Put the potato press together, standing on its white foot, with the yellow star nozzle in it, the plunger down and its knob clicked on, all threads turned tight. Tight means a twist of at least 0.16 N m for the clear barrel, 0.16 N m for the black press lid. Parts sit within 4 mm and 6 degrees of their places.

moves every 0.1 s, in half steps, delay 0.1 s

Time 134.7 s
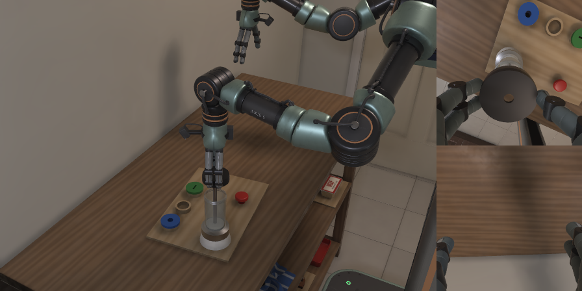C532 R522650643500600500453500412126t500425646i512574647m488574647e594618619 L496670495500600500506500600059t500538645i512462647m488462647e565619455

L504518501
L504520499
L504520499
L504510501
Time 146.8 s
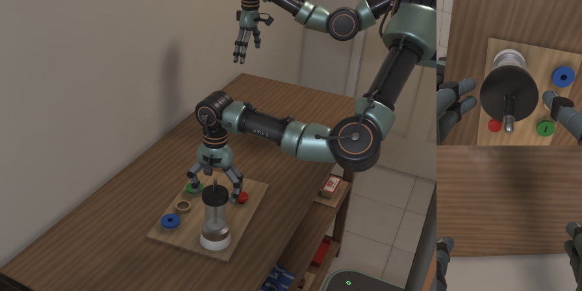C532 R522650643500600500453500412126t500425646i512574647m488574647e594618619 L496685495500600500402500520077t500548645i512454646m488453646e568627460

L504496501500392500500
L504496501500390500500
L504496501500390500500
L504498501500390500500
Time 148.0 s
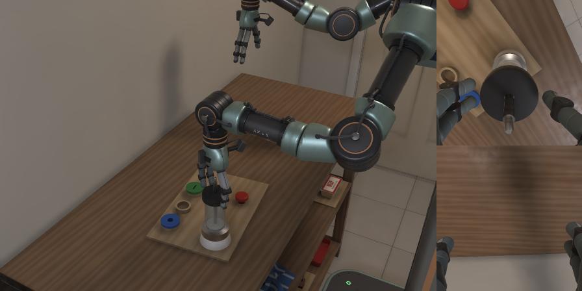C532 R522650643500600500453500412126t500425646i512574647m488574647e594618619 L496684495500600501551500414077t500548645i512454646m488453646e568626460

L502498500500388500500
L504496501500390500500
L504496501500390500500
L504496499500390500500
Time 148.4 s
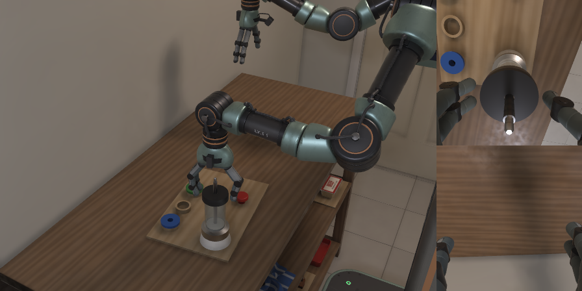C532 R522650643500600500453500412126t500425646i512574647m488574647e594618619 L496684495500600501597500476077t500548645i512454646m488453646e568626460

L502498500500390500500
L504498501500392500500
L504498501500392500500
L504496501498392500500
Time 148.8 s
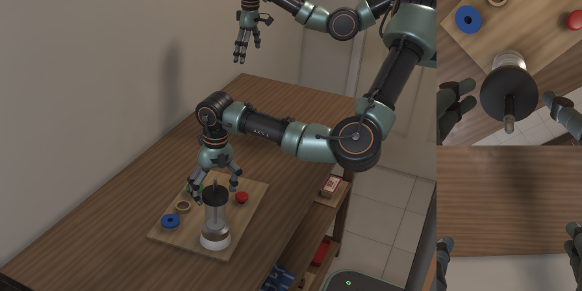C532 R522650643500600500453500412126t500425646i512574647m488574647e594618619 L496685495500600501590500543077t500548645i512454646m488453646e568626460

L502496500498392500500
L502498500500390500500
L504498501500392500500
L504498501500390500500
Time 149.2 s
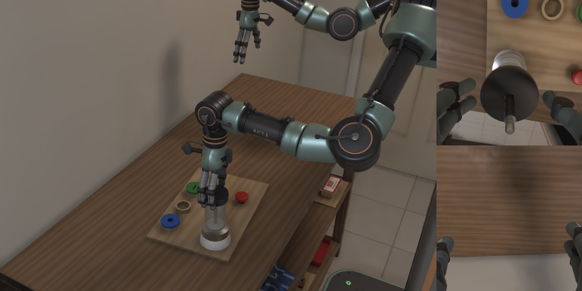C532 R522650643500600500453500412126t500425646i512574647m488574647e594618619 L496684495500600500535500594077t500548645i512454646m488453646e568627460

L504496501500390502500
L504496501500390502500t500494500i500506500m500506500
L504496501500390500500
L504498501500412500500
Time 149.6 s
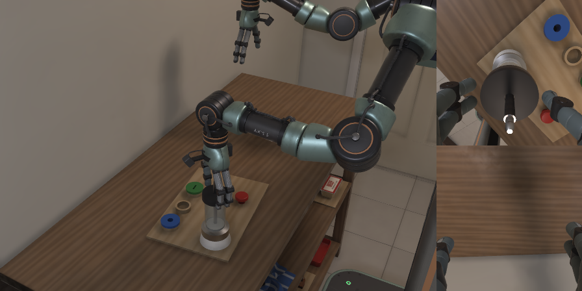C532 R522650643500600500453500412126t500425646i512574647m488574647e594618619 L496684495500600500450500587073t500546645i512456646m488455646e569627460

L502498500500454500500t500495500i500505500m500505500
Lt500495500i500505500m500505500
Li500505500m500505500
Lt500501500i500505500m500500501
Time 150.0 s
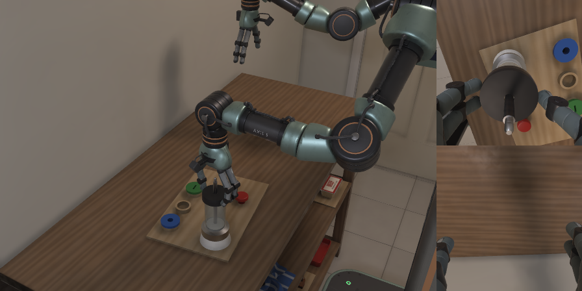C532 R522650643500600500453500412126t500425646i512574647m488574647e594618619 L496684495500600500426500568063t500541645i512461646m488461646e568627460

L504500501t500493500i500505500m500505500
L504504501t500477496i500516498m500517498
L504508501500518500500t500463489i500526494m500528493
L504508501500546500500t500459485i500530492m500531491
L504508501500568500500t500459485i500532491m500533491
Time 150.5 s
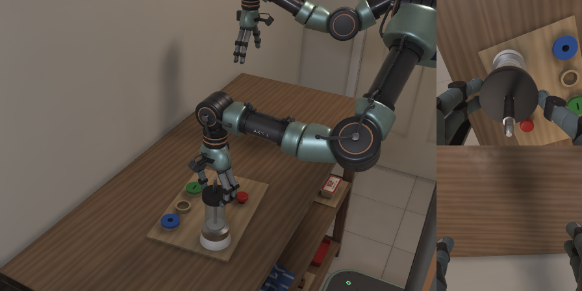C532 R523650643500600500453500412126t500425646i512574647m488574647e594618619 L496685495500600500432500574059t500539645i512463646m488462646e568627461

L504508501500580500500
L504510501500580500500
L504512501500580500500
L504512501500580498500
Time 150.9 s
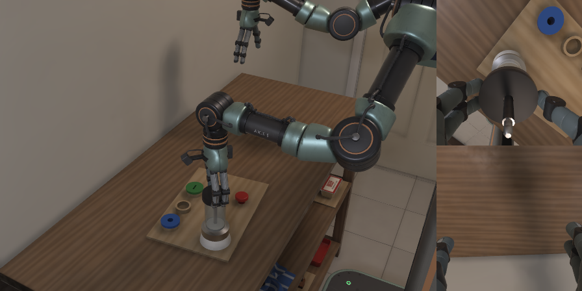C532 R523650643500600500453500412126t500425646i512574647m488574647e594618619 L496685495499600500473500596058t500538645i512463646m488462646e568627461

L504514501500580498500
L504516501500578498500
L504516499500580500500
L504518499500580500500
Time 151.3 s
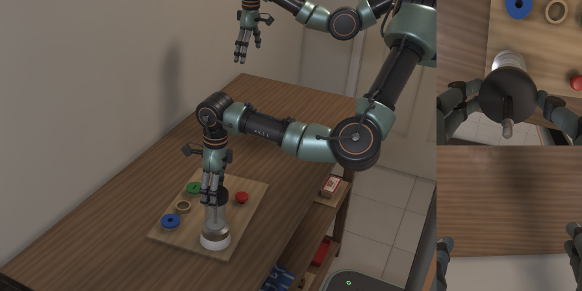C532 R523650643500600500453500412126t500425646i512574647m488574647e594618619 L496685495499600500535501594058t500538644i512463646m488462646e568628462

L504518499500582498500
L504520499500582498500
L504522499500580498500
L504522499500564498500
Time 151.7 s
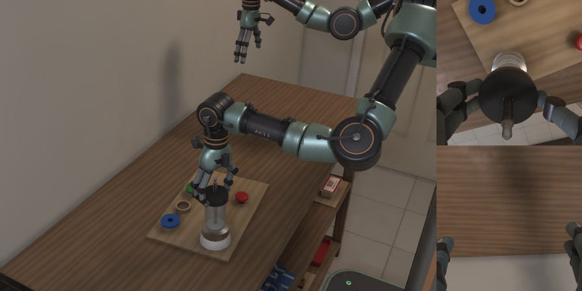C532 R523650643500600500453500412126t500425646i512574647m488574647e594618619 L496685495499600500575501566058t500538644i512463646m488462646e568628462

L502522498500536498500
hold
hold
L504506499500502500500t500469491i500525495m500525495
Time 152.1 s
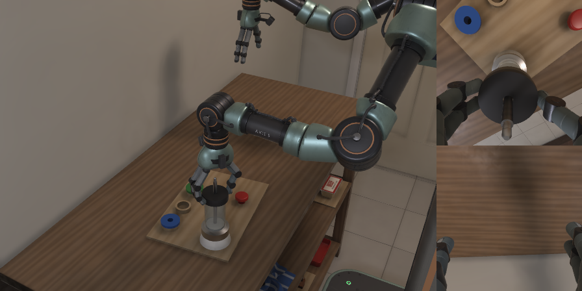C532 R523650643500600500453500412126t500425646i512574647m488574647e594618619 L496686495499600500590501543058t500538644i512463646m488462646e568628462

L504494499t500489498i500509499m500509499
L504494499500502500500t500501500i500499500m500499500
L504494499t500502500i500498500m500498500
Lt500502500i500497500m500497500
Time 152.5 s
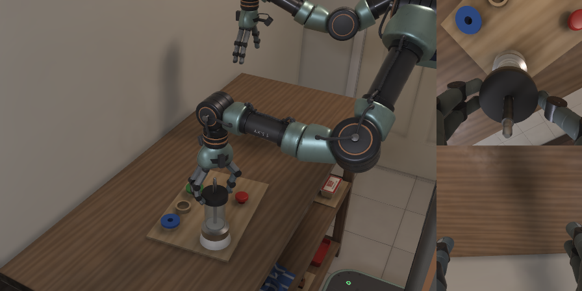C532 R522650643500600500453500412126t500425646i512574647m488574647e594618619 L496685495499600500590501543062t500540644i512462646m488461646e569627460

Lt500503500i500496500m500496500
Lt500510500i500490500m500491500
Lt500509501m500493500
Lt500506501i500494500
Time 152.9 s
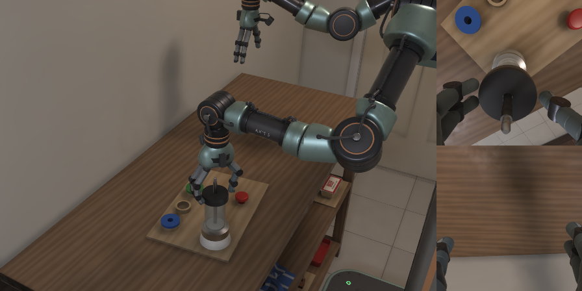C532 R523650643500600500453500412126t500425646i512574647m488574647e594618619 L496685495499600500591501542070t500544645i512457646m488456647e569627460

hold
L503484507502496502500t500498500i500502500m500502500
L502458513503486505500
L500442533507476507500t500490500i500509500m500508500
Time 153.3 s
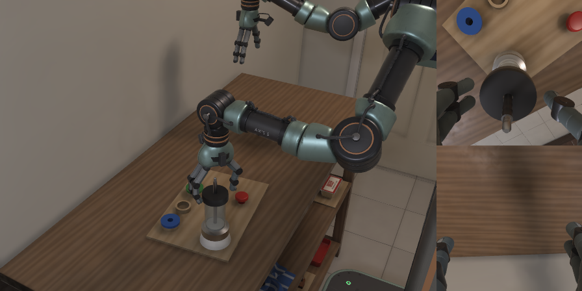C532 R522650643500600500453500412126t500425646i512574647m488574647e594618619 L496683496498600500590502544080t500549645i512452646m488452647e569626460

L500444565508470510500t500488500i500512500m500512500
L508470587510466512500i500512500m500512500
L518504597510464512500t500491500i500505500m500506500
L534534590510464510500t500491499i500507499m500507499
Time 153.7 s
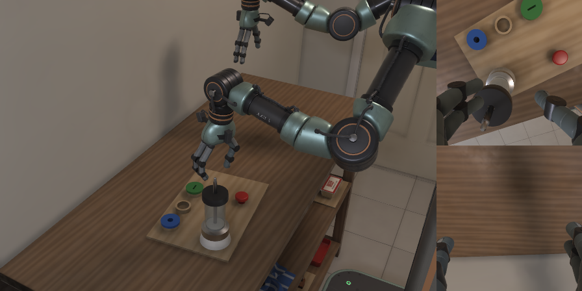C532 R522650643500600500453500412126t500425646i512574647m488574647e594618619 L496675509490599505577505563057t500538645i512463646m488464647e568628462

L544554580510464510500t500498500i500503500m500503500
L551566563510464512500t500491498i500508499m500509499
L555574553512462512500t500479494i500517497m500518497
L557580545512464510500t500501501i500500501m500500501
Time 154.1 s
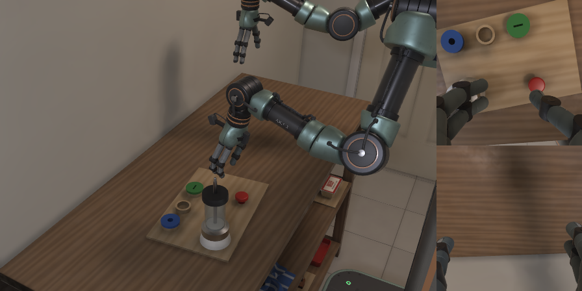C532 R522650643500600500453500412126t500425646i512574647m488574647e594618619 L504687525481598508558504582044t500530644i512469646m488470646e579642475

L557584543510464510500t500507502m500495501
L550576536509468508500
L538556526507476507500
L524534513503486505500i500499500
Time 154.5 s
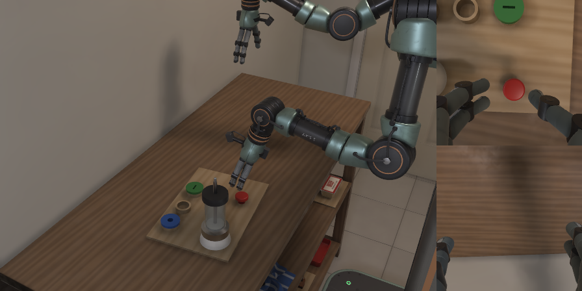C532 R522650643500600500453500412126t500425646i512574647m488574647e594618619 L514703533472596510536501593046t500532645i512469647m488469647e598650485

L513516505502494502500
L504502501
hold
hold
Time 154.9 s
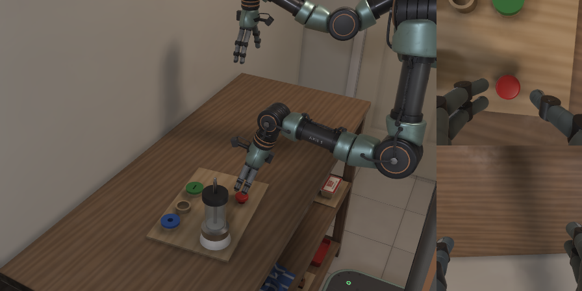C532 R522650643500600500453500412126t500425646i512574647m488574647e594618619 L517706534470595510532500595048t500533646i512468647m488468647e603651488

hold
L500516502
L498534502
L498540502
L498534502i500501500
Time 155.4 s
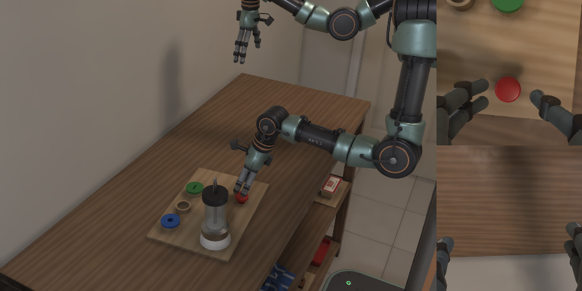C532 R522650643500600500453500412126t500425646i512574647m488574647e594618619 L516709534471595510532500595048t500533646i512468647m488468647e603651489

L500530500t500495499i500504499m500504499
L502524500t500498500i500502500m500502500
L504514501t500493499i500505499m500505499
Lt500501500i500499500m500500501
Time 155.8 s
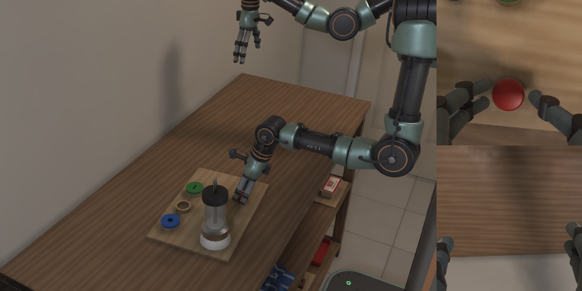C532 R522650643500600500453500412126t500425646i512574647m488574647e594618619 L515716534471595510532500595045t500531645i512470647m488469646e603652491

L502498500i500499500
hold
hold
hold
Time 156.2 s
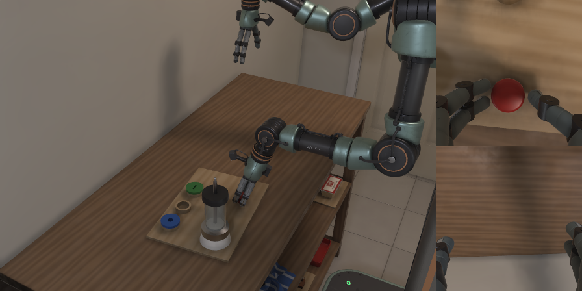C532 R522650643500600500453500412126t500425646i512574647m488574647e594618619 L516717534471595510532500595043t500531645i512470646m488470647e603652491

hold
L500498500
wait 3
L502500500t500496500i500505500m500506499
hold
L504500501
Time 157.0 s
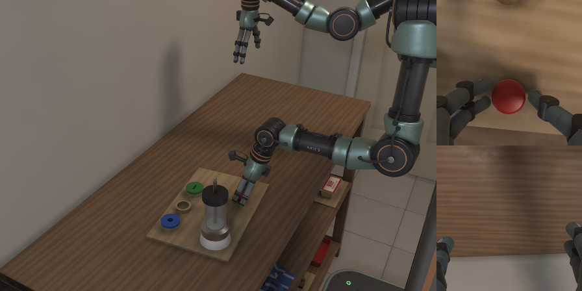C532 R522650643500600500453500412126t500425646i512574647m488574647e594618619 L515718534471595510532500595041t500530645i512472646m488472647e602652491

L502494498500498500500t500496500i500505500m500505500
L501470494500492500500t500496500i500505500m500504500
L496440487500486500500t500501500m500499500
L489414473500478500500i500505500m500499500
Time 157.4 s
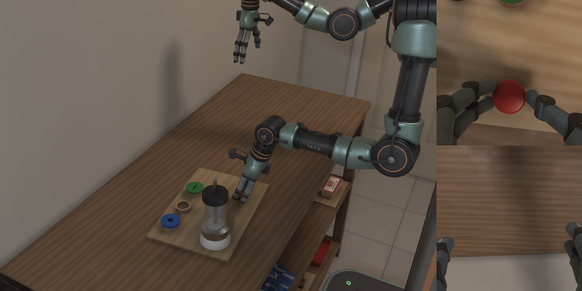C532 R522650643500600500453500412126t500425646i512574647m488574647e594618619 L515714534470595509529500596033t500527645i512477647m488475647e602651491

L481404460500474500500t500497499i500501499m500503499
L477398451500474500500t500490498i500504499m500507499
L476398447500476500500t500485496i500506497m500511497
L476402445500478500500t500486496i500509497
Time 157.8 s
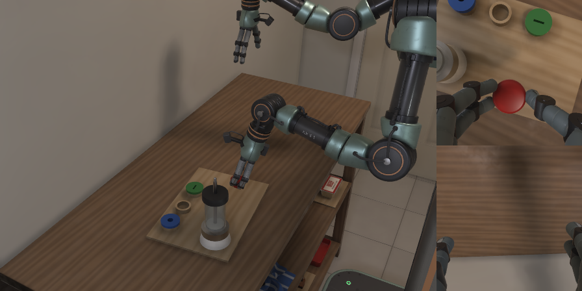C532 R522650643500600500453500412126t500425646i512574647m488574647e594618619 L511694525469595504511500599031t500526645i512478646m488476646e596648481

L474404442500478500500i500510497m500511497
L471402438500476500500
L470408435500472500500
L467422429500466500500
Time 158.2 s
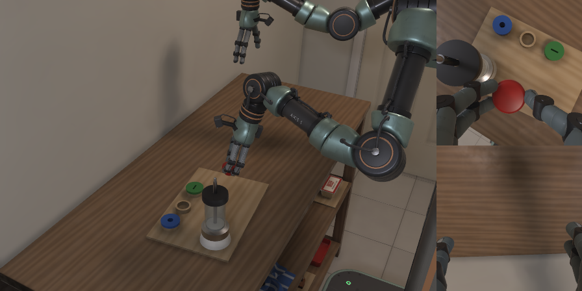C532 R522650643500600500453500412126t500425646i512574647m488574647e594618619 L505675513469595499495500600030t500525645i512479646m488477646e582635462

L464434424500466500500
L466460431500474500500
L474478442498482500500
L488492467
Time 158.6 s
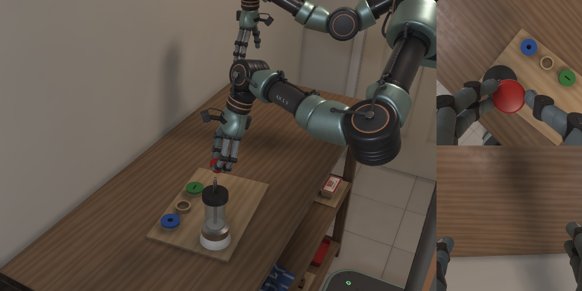C532 R522650643500600500453500412126t500425646i512574647m488574647e594618619 L497664498470595492474500597030t500525645i512479646m488477646e570611446

L498496487500496500500
L502498498
hold
hold
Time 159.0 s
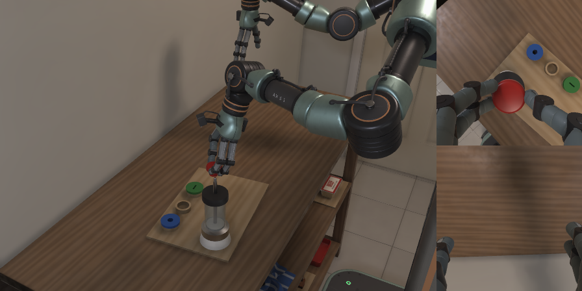C532 R522650643500600500453500412126t500425646i512574647m488574647e594618619 L496664495471595491471500596030t500525645i512479646m488477646e569605443

L506504499
L506512499
L506514499
L504512499
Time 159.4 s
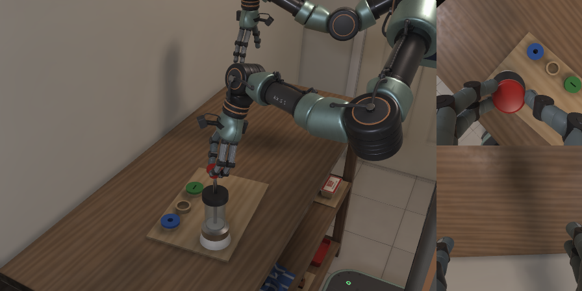C532 R522650643500600500453500412126t500425646i512574647m488574647e594618619 L496666495471595491471500596030t500525645i512479646m488477646e569606444

L504510499
L504512499
L504512499
hold
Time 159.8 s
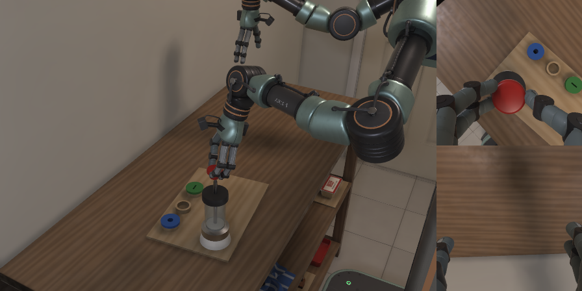C532 R523650643500600500453500412126t500425646i512574647m488574647e594618619 L496667495470595491471500596030t500525645i512479646m488477646e570609445

hold
L502504498
L504496499
L506494499
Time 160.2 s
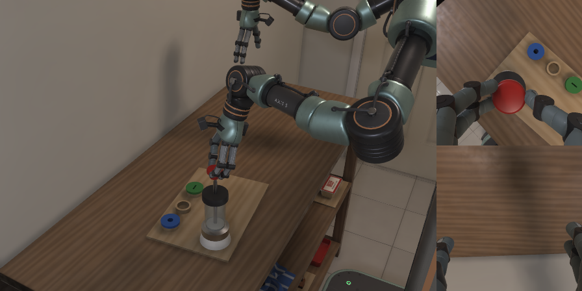C532 R523650643500600500453500412126t500425646i512574647m488574647e594618619 L496666495470595491471500596030t500525645i512479646m488477646e570609445

L506494499
L508494501
hold
hold
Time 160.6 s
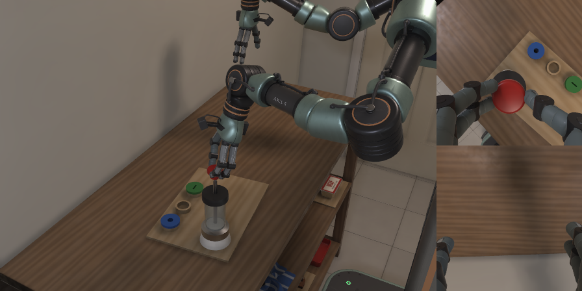C532 R522650643500600500453500412126t500425646i512574647m488574647e594618619 L496666495471595491471500596030t500525645i512479646m488477646e570607444

hold
L502496498
hold
hold
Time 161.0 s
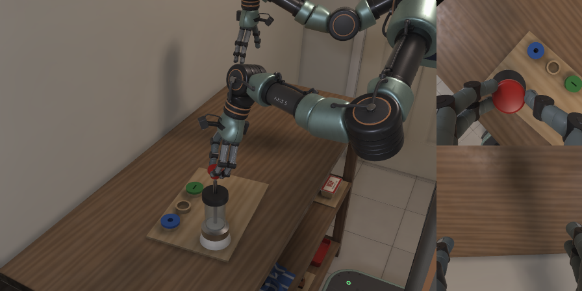C532 R522650643500600500453500412126t500425646i512574647m488574647e594618619 L496666495470595491471500596030t500525645i512479646m488477646e570606444

L504500499
L504502499
L504504499
L504506501
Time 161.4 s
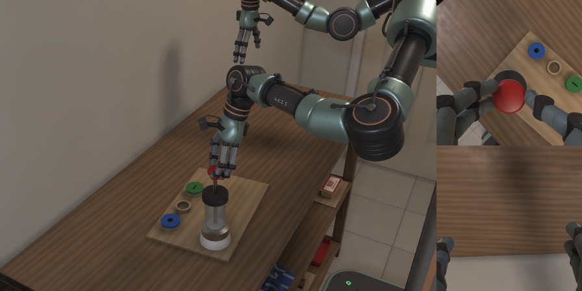C532 R522650643500600500453500412126t500425646i512574647m488574647e594618619 L496667495471595491471500596030t500525645i512479646m488477646e570606443

L504508501
L504506501
hold
hold
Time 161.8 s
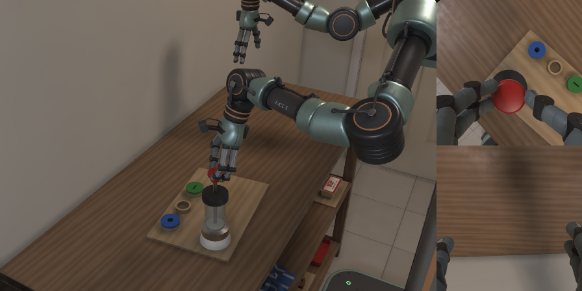C532 R522650643500600500453500412126t500425646i512574647m488574647e594618619 L496668495471595491471500596030t500525645i512479646m488477646e571609444

hold
hold
hold
L506496499
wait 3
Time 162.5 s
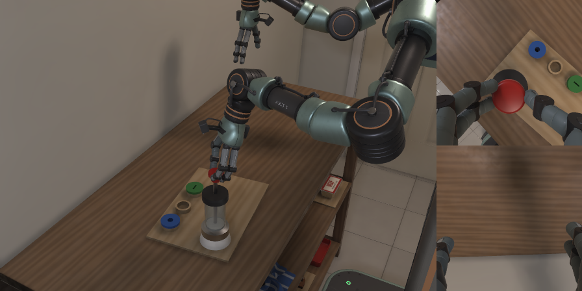C532 R522650643500600500453500412126t500425646i512574647m488574647e594618619 L497668495470595491471500596030t500525645i512479646m488477646e571608444

L504500501t500478492i500515495m500518494
L504504501t500467484i500525490m500527489
L504508499t500464481i500527488m500530487
L504510499i500528488
L504516499m500530487
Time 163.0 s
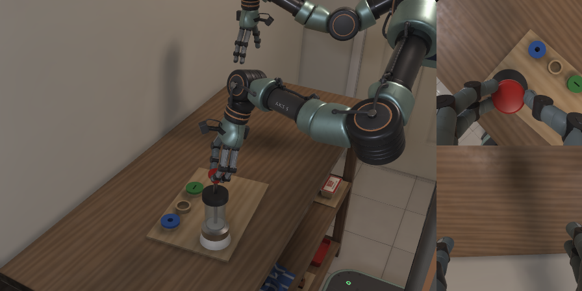C532 R522650643500600500453500412126t500425646i512574647m488574647e594618619 L497669495470595491471500596028t500524645i512480646m488477646e571609444

L504520499t500465482
L504522499m500530488
L504526499500500498500
L505530497
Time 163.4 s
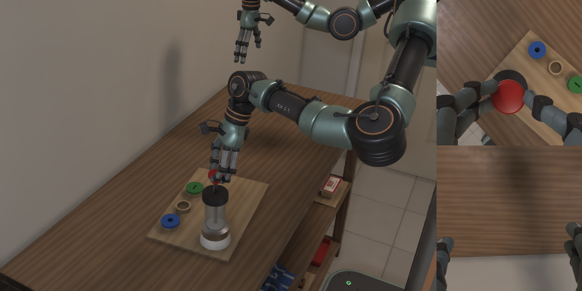C532 R523650643500600500453500412126t500425646i512574647m488574647e594618619 L497670495469595491471500596028t500523644i512479646m488477646e572612446

L505532497
L505536497
L505538497
hold
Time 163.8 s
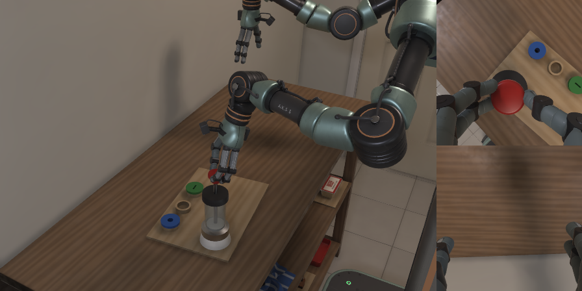C532 R523650643500600500453500412126t500425646i512574647m488574647e594617619 L497670495469594490472501596028t500523644i512479646m488477645e572614447

L505540495
L505542495
L505544495
hold
hold
